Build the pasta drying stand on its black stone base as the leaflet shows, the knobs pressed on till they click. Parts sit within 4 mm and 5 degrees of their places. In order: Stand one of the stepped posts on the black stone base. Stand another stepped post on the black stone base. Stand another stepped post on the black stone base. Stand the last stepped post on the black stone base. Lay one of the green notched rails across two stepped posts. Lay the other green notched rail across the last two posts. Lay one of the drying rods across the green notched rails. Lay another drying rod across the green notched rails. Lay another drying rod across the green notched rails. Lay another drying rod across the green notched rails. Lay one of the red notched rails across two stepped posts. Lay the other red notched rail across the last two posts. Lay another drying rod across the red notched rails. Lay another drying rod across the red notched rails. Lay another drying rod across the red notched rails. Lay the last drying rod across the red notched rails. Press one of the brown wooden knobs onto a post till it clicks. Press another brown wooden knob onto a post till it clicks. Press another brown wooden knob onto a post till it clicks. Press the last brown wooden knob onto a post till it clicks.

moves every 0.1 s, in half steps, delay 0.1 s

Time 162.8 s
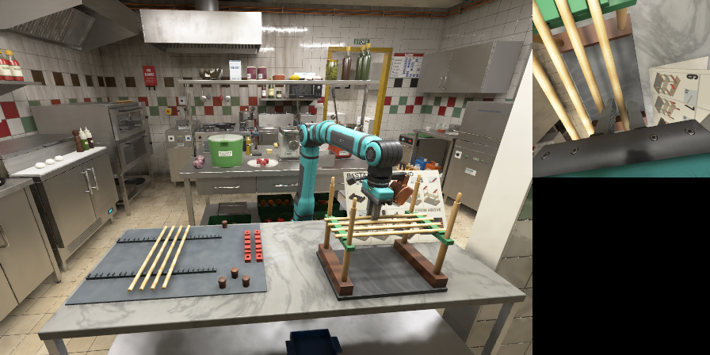C520 R590605430500600500489500599020

R500468504
R495442508
R486420515
R464406532
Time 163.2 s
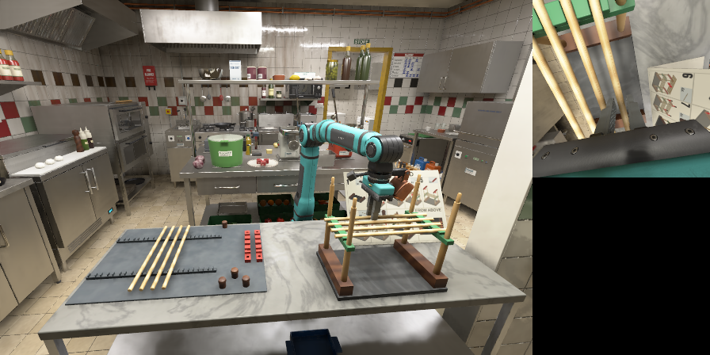C520 R589598430500600500489500599020

R438406552498500500503
R416418569
R401430578
R391448579500500500500
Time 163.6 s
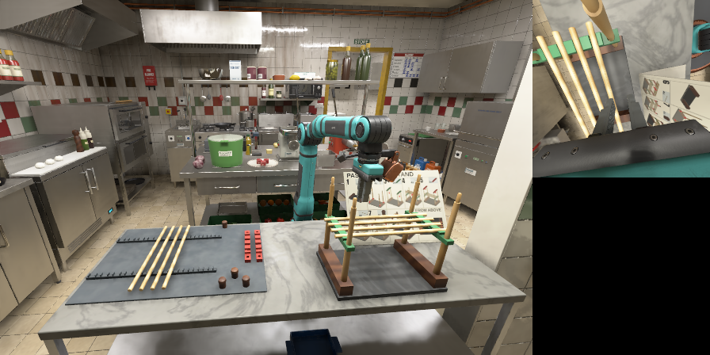C520 R580587438500600500489500599023

R383462578
R377480573
R372500566
R371522554
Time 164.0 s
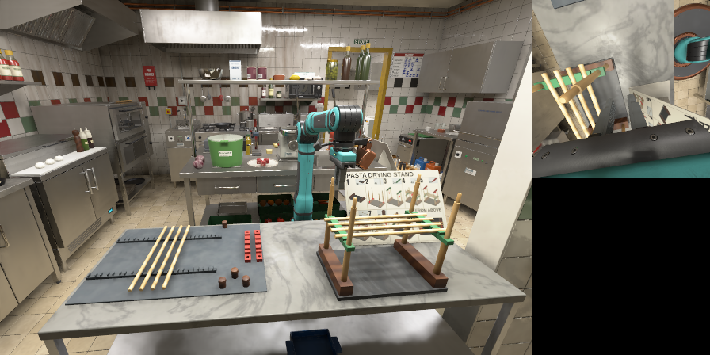C520 R560581450501600499489501599023

R371542542502502502500
R374562526
R379576517
R385586508500502502500
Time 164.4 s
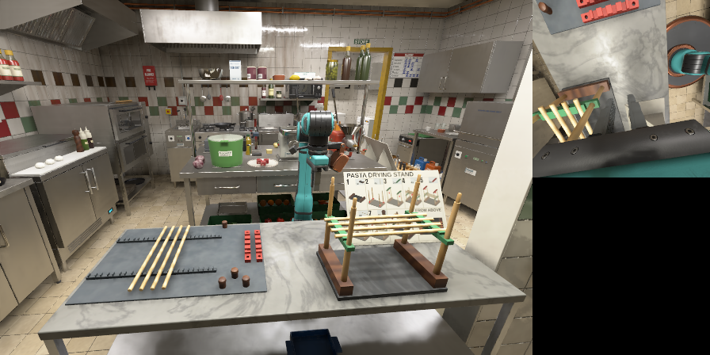C520 R540589455500600500490500599023

R387592502
R390596497
R390600493
R392602492
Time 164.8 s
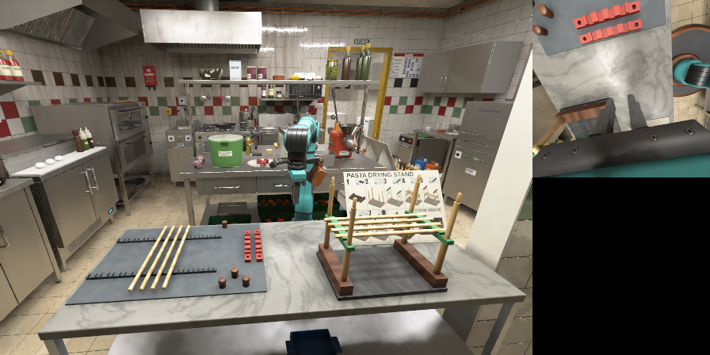C520 R525601455500600500491500600023

R394602492
R394600492
R396600492
R400596490
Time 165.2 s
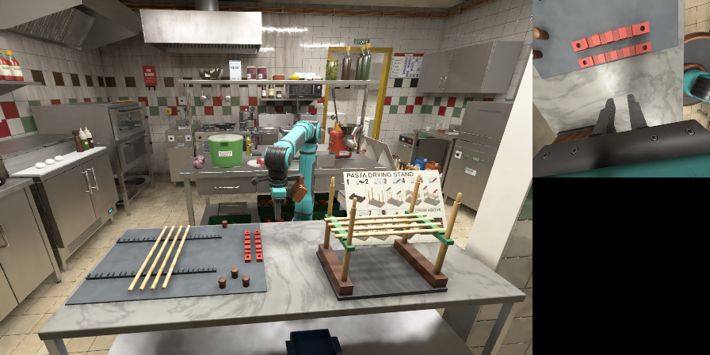C520 R507619453500600500491500600023

R408586491
R426570493
R446548497
R470526499
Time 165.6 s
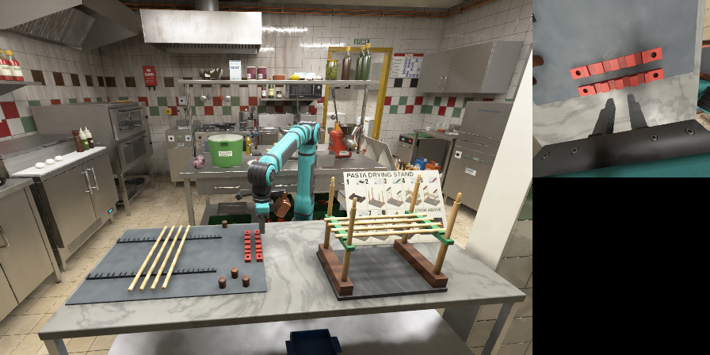C520 R495631452500600500490500600023

hold
R496502502500500500500
hold
hold
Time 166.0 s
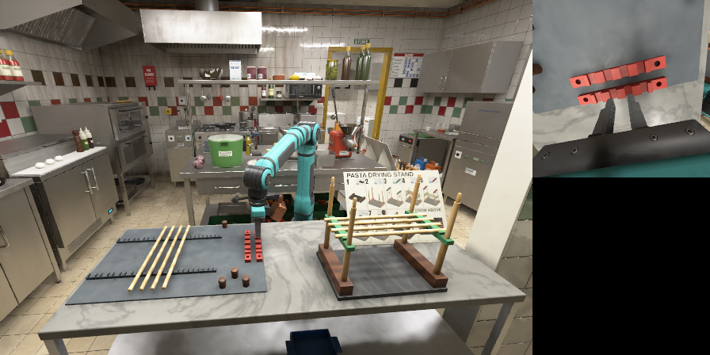C520 R492633452500600500491500600023

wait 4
R504496502
hold
hold
hold
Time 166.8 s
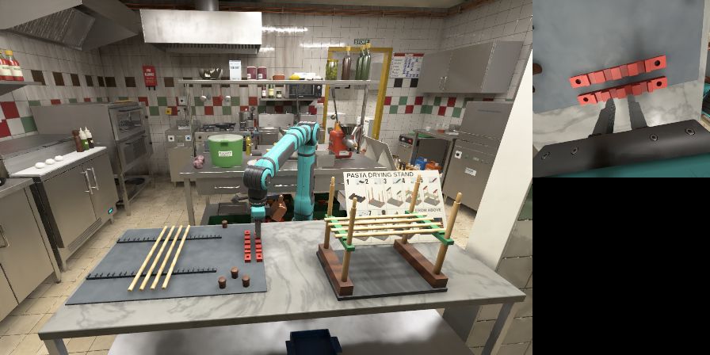C520 R493633452500600500491500600023

hold
R500506504
R500516504
R502534502
R502548502
R502548502
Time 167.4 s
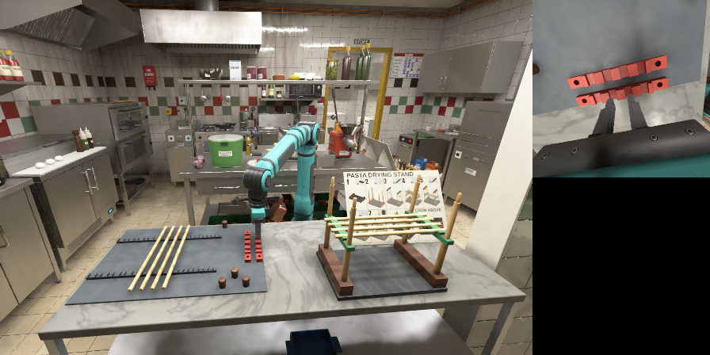C520 R493636452500600500491500600023

R502540502
R502524502
hold
hold
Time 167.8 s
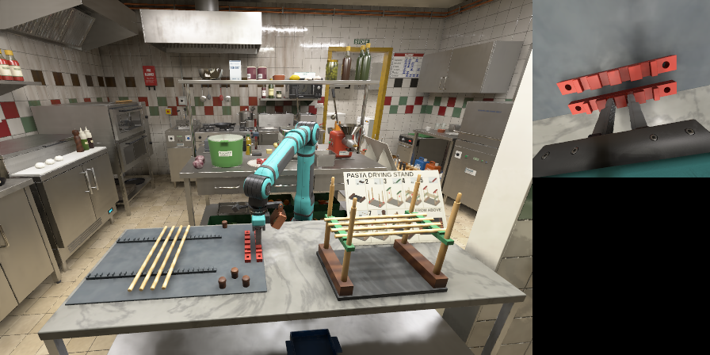C520 R493642452500600500491500600023

hold
R500498502500500500486
hold
hold
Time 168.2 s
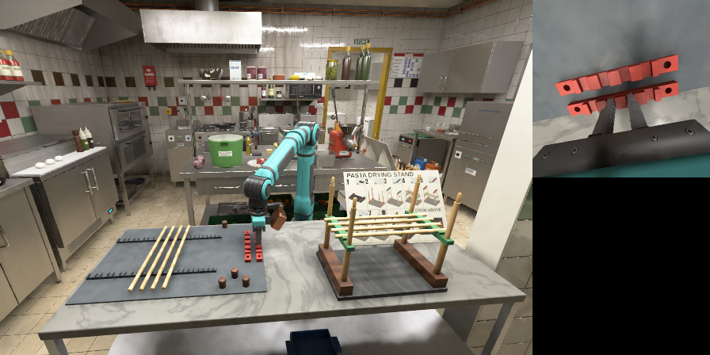C520 R493643452500600500491500600017

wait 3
R502484502
R502466502
R504436502
R508410501
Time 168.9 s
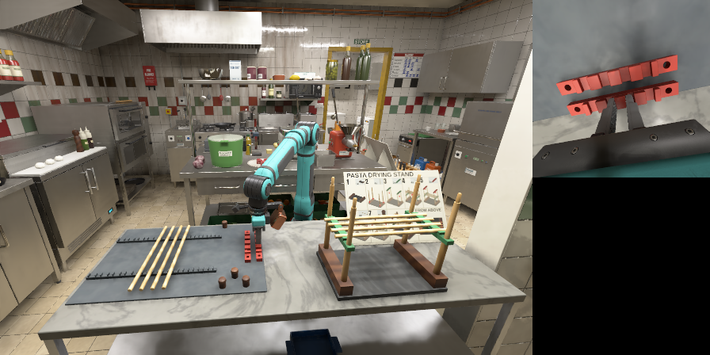C520 R493641452500600500491500600017

R522388496
R541374490
R558366485
R570364483
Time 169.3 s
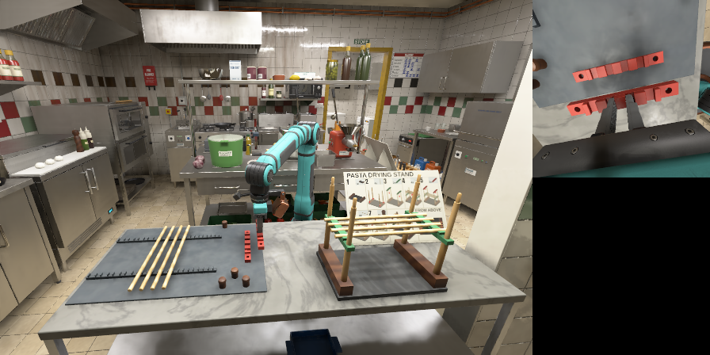C520 R495627451500600500491500600017

R576366481
R578368479
R580370480
R584372478
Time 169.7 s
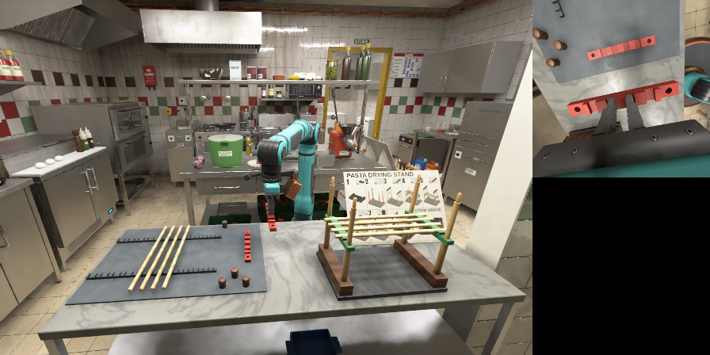C520 R506606448500600500491500600017

R586374478
R588376478
R590376478
R594378479
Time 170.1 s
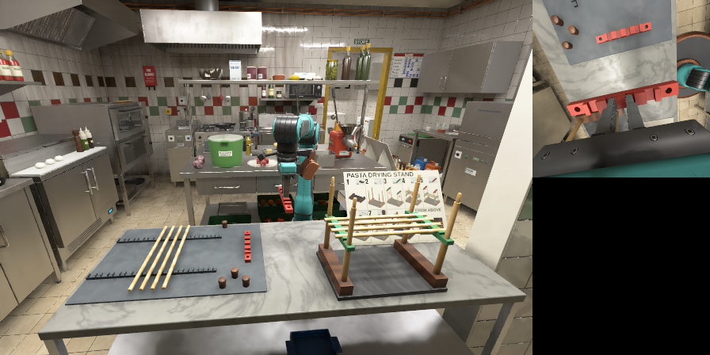C520 R521584443500600500491500600017

R598382479
R602388480
R610396480
R618404481
